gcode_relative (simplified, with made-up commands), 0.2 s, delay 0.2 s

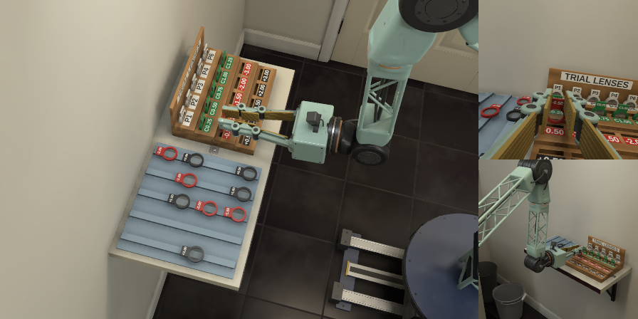R 914 55 83, 99 -1 -14, -1 -100 0, 23. Base. Camera 784 750 1146, 7 -48 -87, -97 -24 6

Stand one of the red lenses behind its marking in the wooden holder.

G91 G1 X0.3 Y0.9 Z-7.0 A0.0 B0.0 C0.0 S12.6
